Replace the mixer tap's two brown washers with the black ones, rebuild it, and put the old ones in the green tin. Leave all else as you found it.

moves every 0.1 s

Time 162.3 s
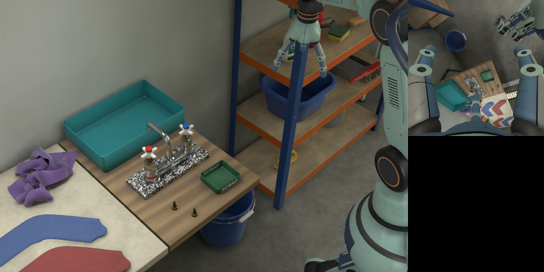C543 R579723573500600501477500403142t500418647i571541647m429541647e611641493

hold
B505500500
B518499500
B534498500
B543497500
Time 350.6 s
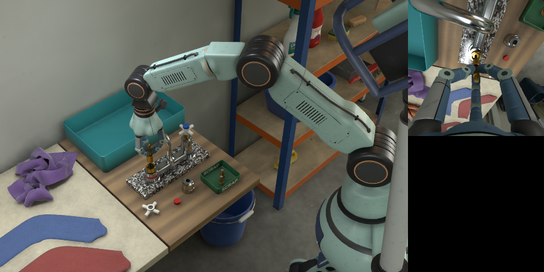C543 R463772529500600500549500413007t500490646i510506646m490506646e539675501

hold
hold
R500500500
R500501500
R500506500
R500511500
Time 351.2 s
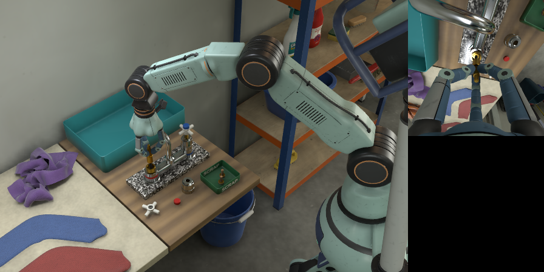C543 R463772529500600500549501413007t500490646i510506646m490506646e538675501

R499514500
R499514500
R500513500
R500510500
R500506500
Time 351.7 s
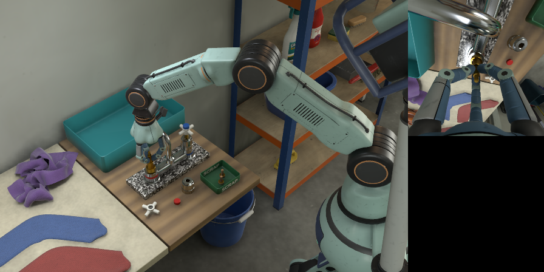C543 R463780529500600500549500413007t500490646i510506646m490506646e536678502

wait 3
Rt500504498i495497497m505497497
R500500500t500500501i499500500m501500500
R500499500t500498500i502501500m498501500
R500497500t500496500i503502500m497502500
R500492500t500489499i509505500m491505500
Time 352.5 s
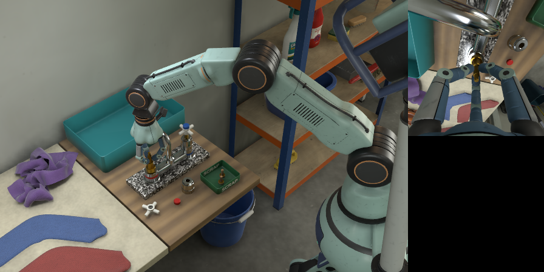C543 R463780529500600500549500413011t500487647i512507646m488507646e537678502

R500485501t500480500i516509500m483510500
R500478501t500484500i513508500m487508500
R502474500
R510481497500503500500
R520493494500507500500
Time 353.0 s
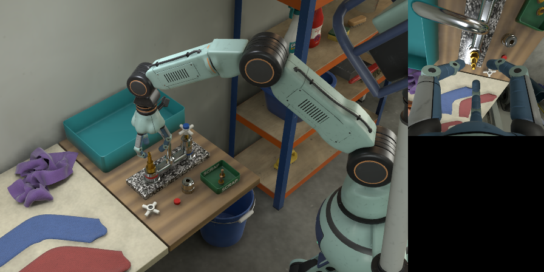C543 R465769528499600500546501411047t500468647i527516646m473516646e540673501

R531505491500511500500
R539515490500513500500
R541523489500514499500
R538528490500514499500
R533533491500512500500
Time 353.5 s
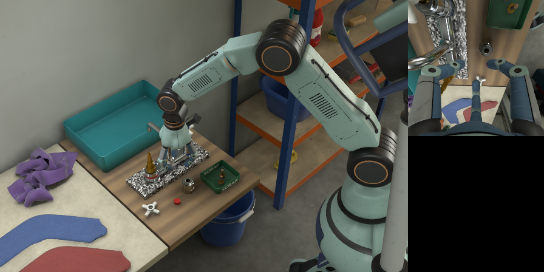C543 R485780523499600501523501403048t500468647i527516647m473516646e549663498

R526534493500509500500
R516530495500505499500
R507522498500502499500
R502511500500501500500
R501504500
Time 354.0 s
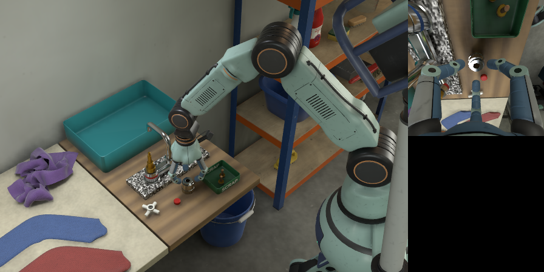C543 R491792521500600501516501401048t500468647i527516647m473516646e547665499

hold
hold
R500505500
R500511500
R500516500
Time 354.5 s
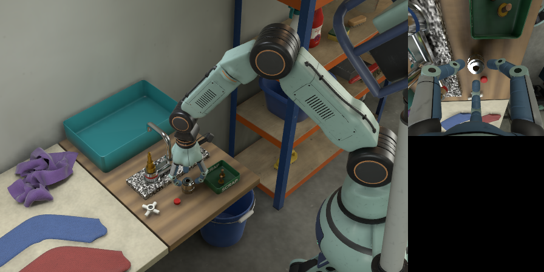C543 R491795521500600501516501401048t500468647i527516647m473516646e546666499

R500518500
R500515500
R500510500
hold
R500501500
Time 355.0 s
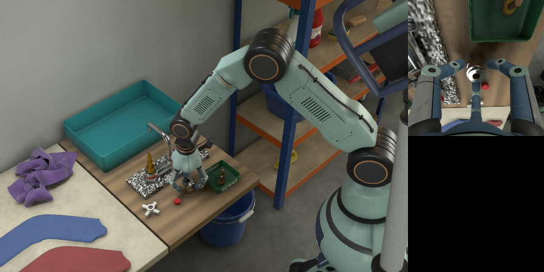C543 R491801521500600501516501401048t500468647i527516647m473516646e543670501

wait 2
Rt500505500i496497500m503498500
hold
Rt500505500i496498500m503498501
Rt500505500i496498500m503498501
Rt500505500i496498500m504498500
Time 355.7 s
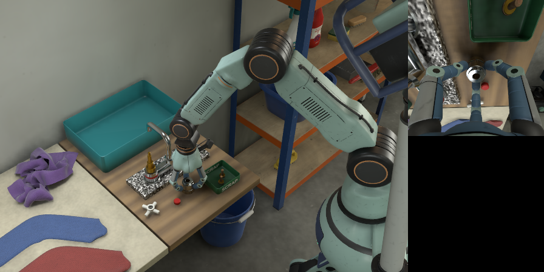C543 R491801521499600501516501401036t500475647i522513647m476514647e543670501

Rt500505500i496498500m505497500
Rt500499500i500499500m505497500
Rm502499500
Rt500510496i489494495m510494495
Rt500517493i481489490m517490490
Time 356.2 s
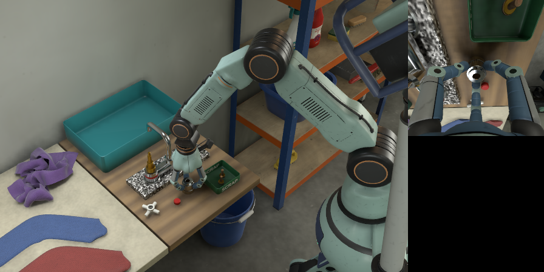C543 R491801521500600501516501401031t500477646i521512646m480512646e543670501

R500495500t500515494i482490491m516491491
R500486500t500516493i480489490m518489490
R497473501500499500500
R493460502500497500500
R486452503500495500500t500517492i478487488m521488488
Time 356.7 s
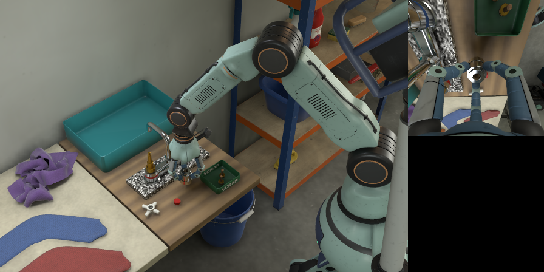C543 R490790521499600501518501402029t500478646i520512646m481511646e547664499

R480452505499493500500t500520491i476486486m523487487
R472456507499491500500t500522489i474484484m526486484
R466460509500489500500
R461466510500487500500
R459474511500486500500t500521490
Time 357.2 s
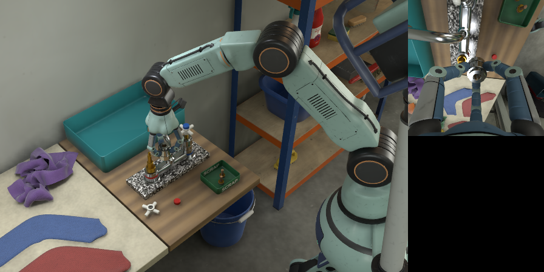C543 R472765526499600500538500408029t500478646i520512646m481512646e548664499

R464484510500487500500
R475497507500491500500
R486503504500495500500
hold
R499500500
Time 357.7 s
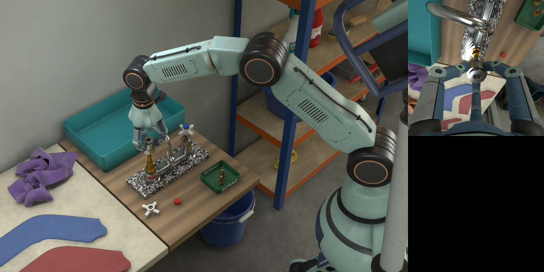C543 R463764529500600500549500413029t500478646i520512646m481512646e540673501

R500500500500500501500
hold
hold
R500507501i473485484m525486485
R499516502
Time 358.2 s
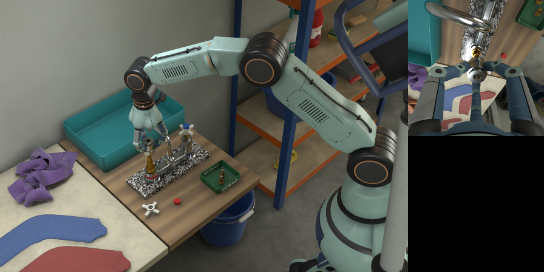C543 R463766529499600500549500413029t500479646i520512646m481512646e540673501

R499522501
R500524500
R500526500
R500526500
R500521500
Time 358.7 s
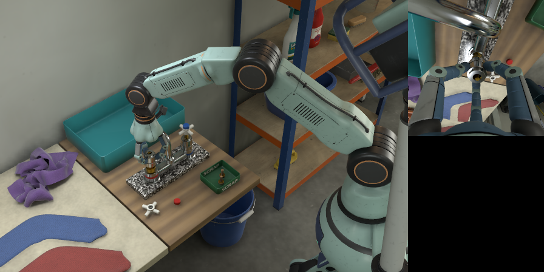C543 R463780529500600500549500413029t500479646i520512646m481512646e537678502

R500516500
R500512500
R500509500
R500505500
hold
hold
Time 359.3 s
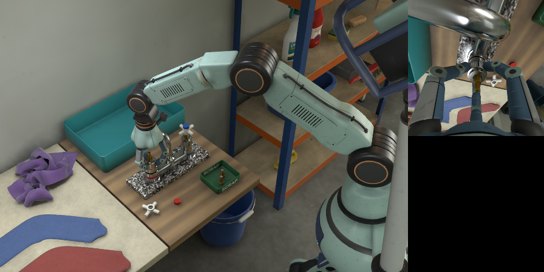C543 R462785529499600500549500413029t500479646i520512646m481512646e535681503

R501501500500514500500
R501501500500531500500
R501501500500544500500
R501501499500553500500
R500501499500557499500
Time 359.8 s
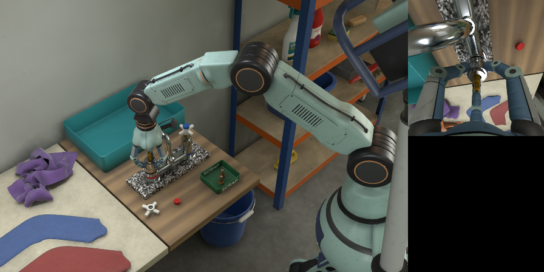C543 R463785529499600501490500401029t500479646i520512646m481512646e535680503

R500501499500557499500
R500501498500558500500
R500501498500558500500i472486484m525486485
R499501499500558500500
R499501499500558500500
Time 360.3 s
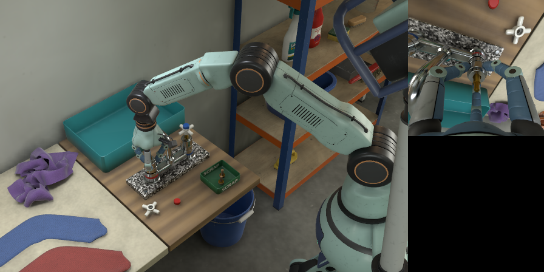C543 R463785529500600501413501451029t500479646i520511646m481512646e535681502

R499501499500558500500
R498501500500558500500
R498500500500557500500
R498500500501558500500
R498501501501558500500
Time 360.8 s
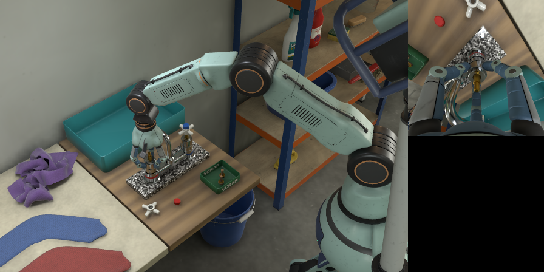C543 R463785529501600500422501563029t500479646i520511646m481512646e535681502

R499500501500557501500
R499500501500558501500i472487484
R499500502501557500500
R499500502501558500500
R500500502500558500500
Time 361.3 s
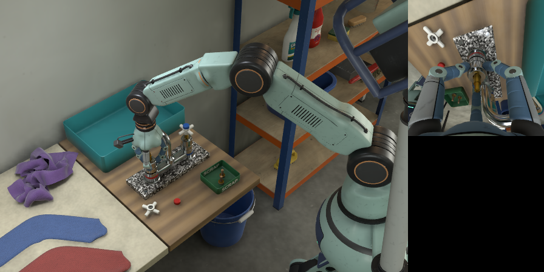C543 R463785528500600500507500600029t500479646i520511646m481512646e535681503

R500500502500559500500
R500500502500556500500
R501500502501548500500
R501500502500538500500
R501500501500522499500t500521489i472488484
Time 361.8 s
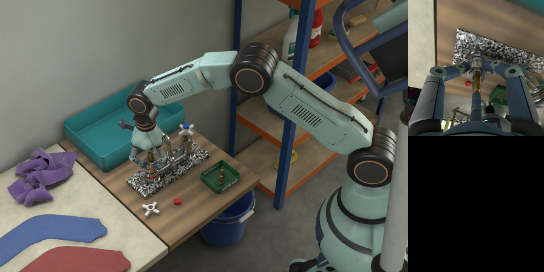C543 R462785529499600499590501544029t500479646i520511646m481512646e535680503

hold
hold
hold
R502500501500499500500t500511496i485494494m514493494
R502500501500498500500t500500501i499500500m501500500
R502500501500494500500t500498500i502501500m498501500
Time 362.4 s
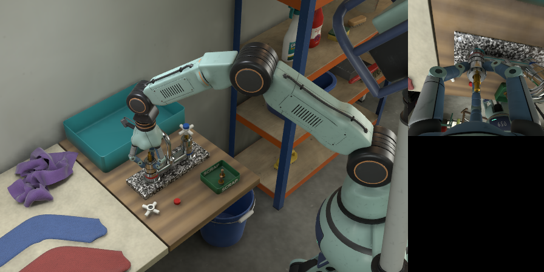C543 R462785529499600500592501539031t500477647i521512646m480512647e535680503

R501501501500489500500t500497500i503502500m497502500
R501501501500478500500t500495499i504503500m496503500
R500500500500467500500t500495499m496503500
R500500500500456500500i502501500m497501500
R500500500500448500500t500499500
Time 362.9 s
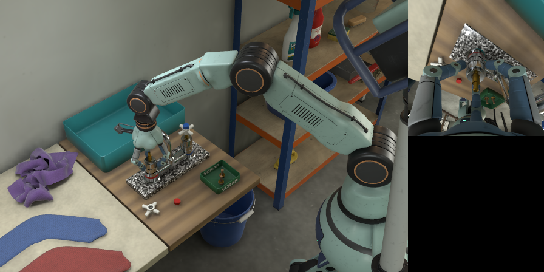C543 R463785529500600500563501578043t500470646i525515647m475515647e535681503

R500500500500445500500
R500500500500445500500
R500500500500445500500
R500500500499444500500
R500500500499444500500
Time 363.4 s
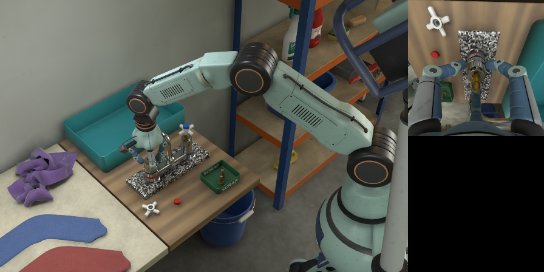C543 R463785529500600500466500594043t500470646i525515646m474515647e535681503

R500500500500444500500
R499500500500444500500
R499500500500445500500
R500500500500444500500
R500499500500444500500
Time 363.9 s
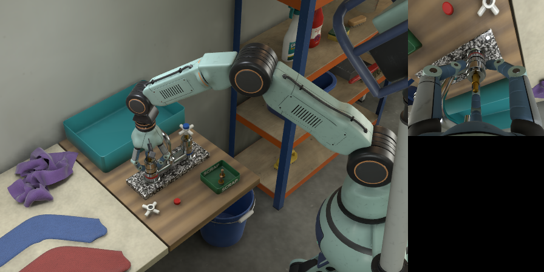C543 R463785529501600500402500518043t500471646i525515646m474515647e535681503

R500500500500444500500
R500500500500444500500
R500500500500444500500
R500500500499445500500
R500500500499445500500
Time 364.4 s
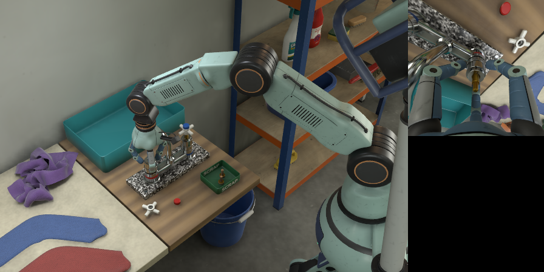C543 R463785529500600500435500424043t500471646i525515646m474515647e535681502

R500500500500445500500
R501500500500445500500
R501500500500446500500
R500500500500454500500
R500500500500463500500
